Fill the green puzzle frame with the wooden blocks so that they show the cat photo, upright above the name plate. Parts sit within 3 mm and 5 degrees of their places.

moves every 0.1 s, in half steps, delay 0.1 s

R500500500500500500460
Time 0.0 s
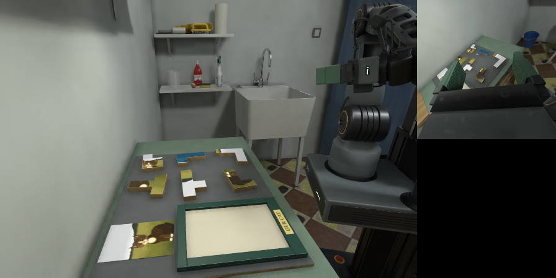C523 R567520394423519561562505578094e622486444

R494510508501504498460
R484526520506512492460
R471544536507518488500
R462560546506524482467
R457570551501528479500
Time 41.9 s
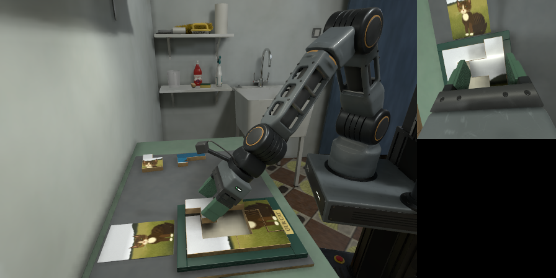C523 R494590356435576492487500599071e580496395

hold
R500502502
R500504502
R500506502
R500510500
R500510500
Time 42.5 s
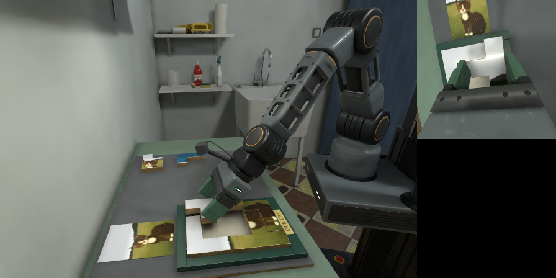C523 R494591356435576492487500599071e579496395

R502510500
R502508500
R502510500
R500510500
R500508500
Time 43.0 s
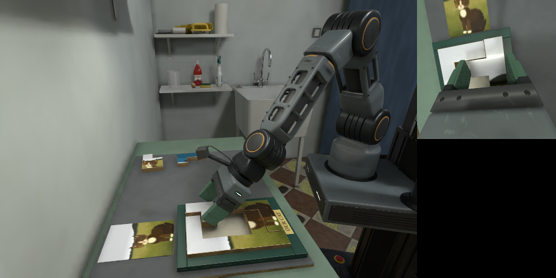C523 R495594356435576492487500599071e578497394

R499506502
R499506502
R499506502
R500504500
hold
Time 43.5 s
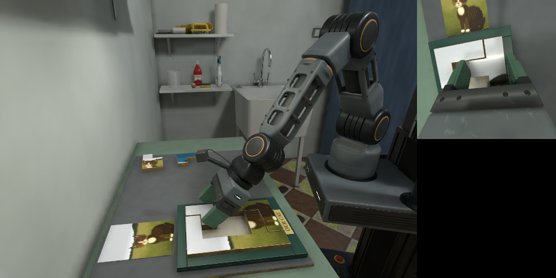C523 R494596356435576492487500599071e577498393

R500500500
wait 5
R500500500500500500510
R500500500500500500507
hold
hold
R500492500
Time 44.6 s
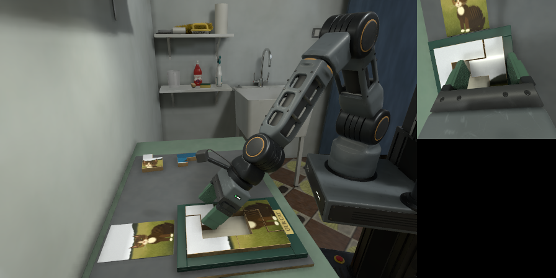C523 R494596356435576492487500599078e577498393

R500472500
R496452507498500500510
R480444529495500505500
R461450554494500510500
R448470576496502509500
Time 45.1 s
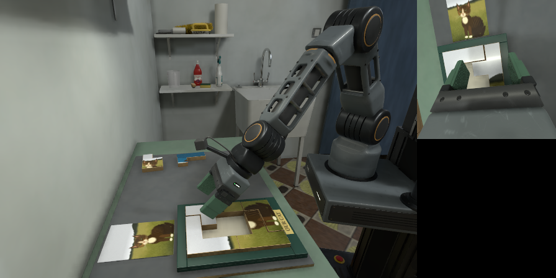C523 R490585362432573490487502599082e581494399

R441488590495502505500
R436498595497498503500
R440498592497496503500
R449498578499496504500
R456498566499496502500
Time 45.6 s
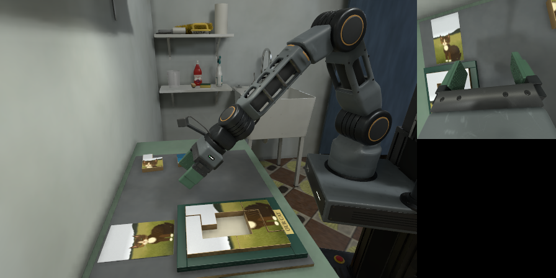C523 R476584383430571486486505599088e574495408

R458498564500494502500
R450500576502494500500
R443498588502494500500
R438498595503494497500
R438500595506494499500
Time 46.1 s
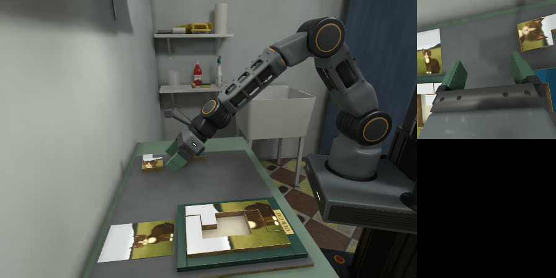C523 R463584403431570483480505598088e566501417

R442510592506496501500
R448518582506496499500
R459528563503498497500
R473532541503500497500
R488522519
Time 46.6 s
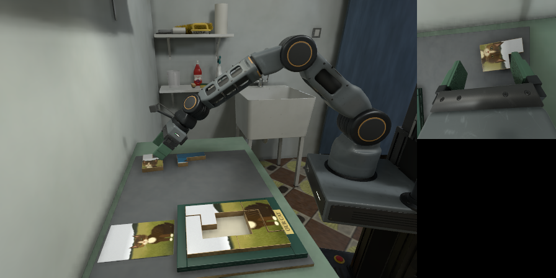C523 R449589424433573484477501597088e556511425

R497508507
hold
R500500500500500500500
hold
hold
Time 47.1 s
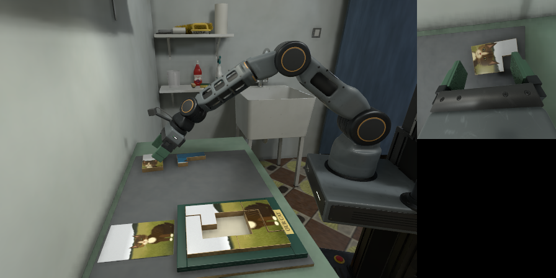C523 R449590425433573484477500597088e556512426

R491510496
R482522494
R480532494
R487530497
R495520497
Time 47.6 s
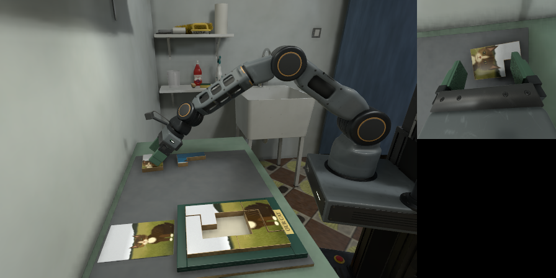C523 R446595424433573484477500597088e552517425

R500510498
R500504500
hold
hold
hold
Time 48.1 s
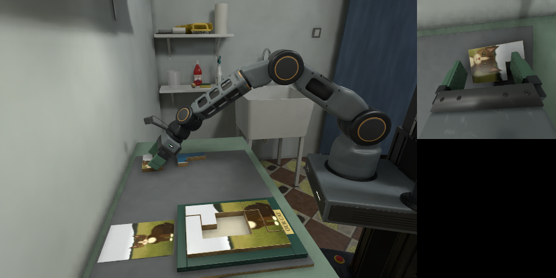C523 R445597424433573484477500597088e552518425

R500500500500500500460
R500500500500500500460
R500500500500500500460
R500498500500500500460
R500498500500500500460
R500500500500500500490
R500500500500500500490
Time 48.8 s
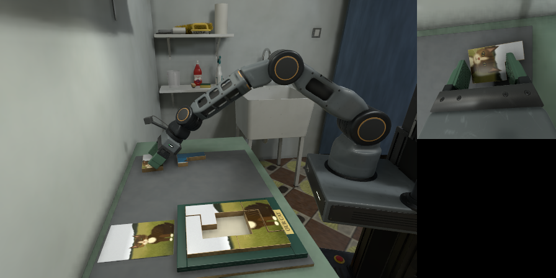C523 R445597424433573484477500597070e552518425

R500500500500500500490
R500488500
R500470502
R507450494500496500500
R518440479502490501500
R533446457504480499500
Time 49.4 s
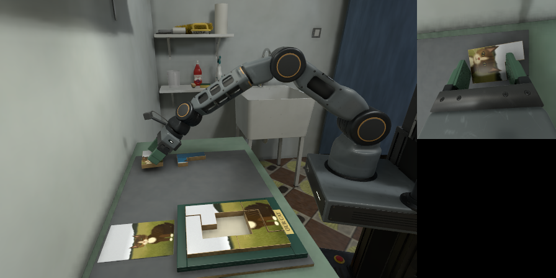C523 R446590423433573483475500597070e555512425

R553468436505472495500
R561488428504466491500
R563498426504464491500
R559502428504462491500
R558504431503462493500
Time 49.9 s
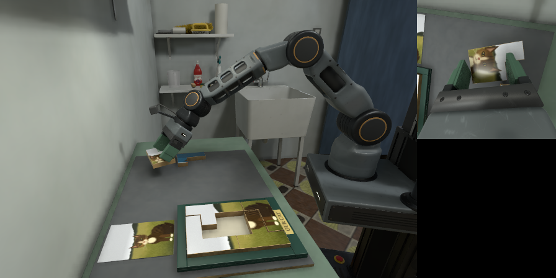C523 R462584404446577467447498585070e563504420

R554502434503462493500
R555500436501462496500
R553500438501462496500
R552500440500462498500
R550500441498462499500
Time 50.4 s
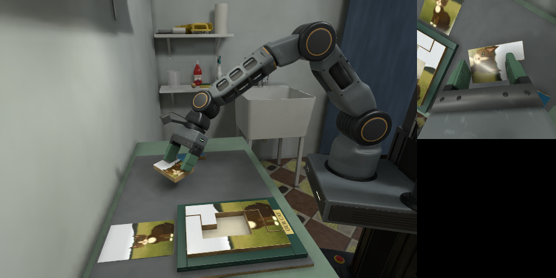C523 R475584389461580454424500564070e567500416

R552500440498462499500
R552500440496462501500
R552500440496462501500
R552500440496464501500
R553498438494464501500
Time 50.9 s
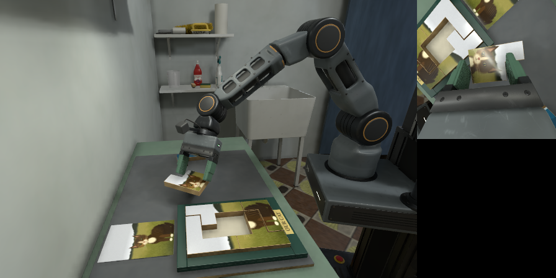C523 R488584374479578441406501535070e569498412

R555498438492462502500
R555498438492462502500
R559500435494464501500
R560502432494464501500
R554510440494468499500
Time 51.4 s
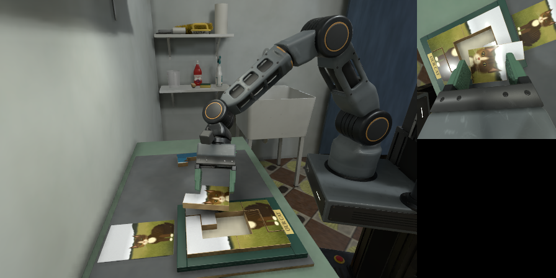C523 R503584357499574433400500502070e571498407

R537526458495478497500
R522530478497488497500
R508520492
hold
R500500500
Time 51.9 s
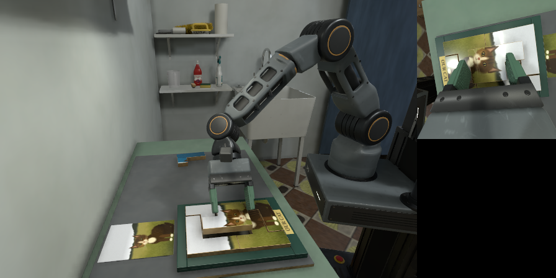C523 R510589349509572432401501488070e569500404

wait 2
R500502502
R500506502500498500500
R500508500
R500510500
R500510500
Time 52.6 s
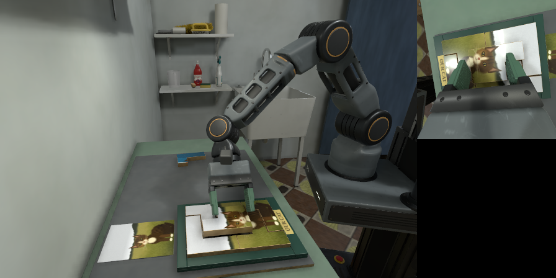C523 R510591349510572432401501487070e568501404

R500508500
R500508500
R500510500
R500510500
hold
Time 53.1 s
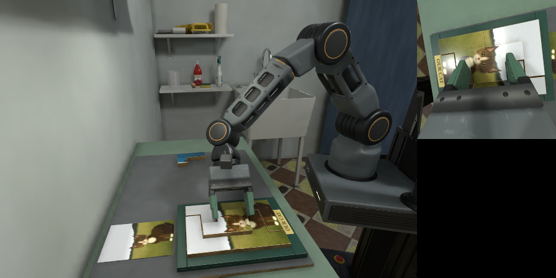C523 R510593349510572432401501487070e567502403

hold
R500500502
hold
R500500500500500500510
R500500500500500500507
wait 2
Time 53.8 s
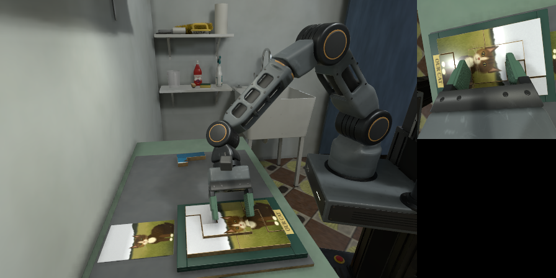C523 R510594349510572432401501487075e567502403

hold
hold
R500492500
R500474500
R500452502500500500517
R499430506498500500500
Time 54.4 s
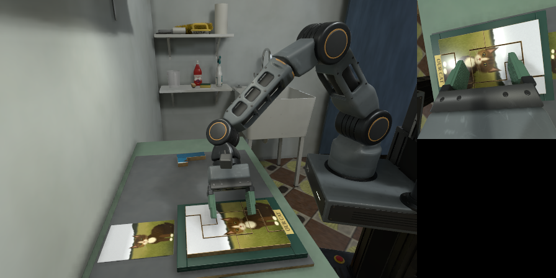C523 R510589349510572432401501487077e569500404

R497414515498498500500
R497408523500498498500
R496410528
R496422528
R497442521500502502500
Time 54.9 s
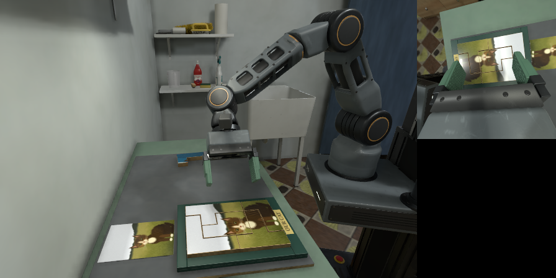C523 R510568354511572431401502486094e578493409

R498470511
R500490502500500500500
hold
hold
hold
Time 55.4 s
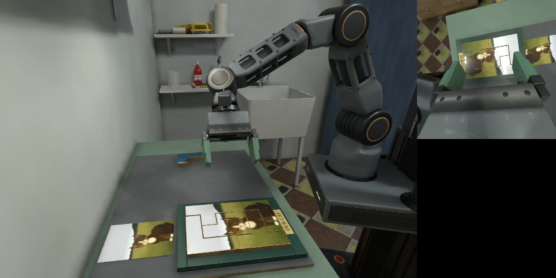C523 R509562356510572431401501487094e580492410

hold
hold
hold
hold
hold
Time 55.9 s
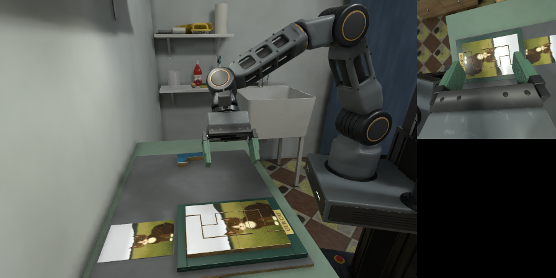C523 R509562356510572431401501487094e580492410

hold
hold
hold
hold
hold
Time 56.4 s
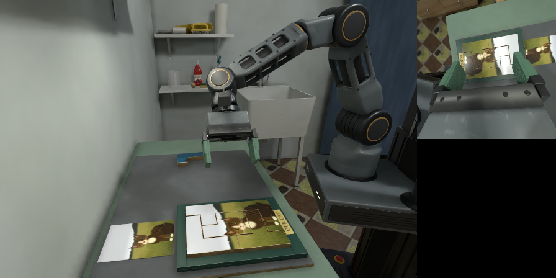C523 R509562356510572431401501487094e580492410

done
